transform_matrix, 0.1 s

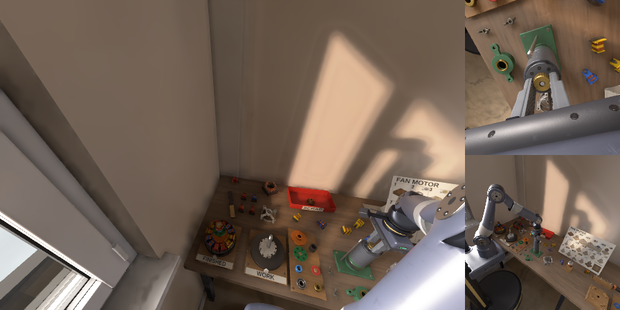R 424 -226 177, 0 -1 -100, 100 8 0, 23. Base. Camera 24 179 764, 77 24 -59, 30 -95 0
matrix: -0.084 0.997 0.003 0.424 0.996 0.084 -0.006 -0.226 -0.006 0.002 -1.000 0.177; gripper: 0.023
base: 0.000 0.000 0.000

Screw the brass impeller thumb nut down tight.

matrix: 0.402 0.916 0.008 0.425 0.916 -0.402 -0.005 -0.225 -0.001 0.009 -1.000 0.177; gripper: 0.000
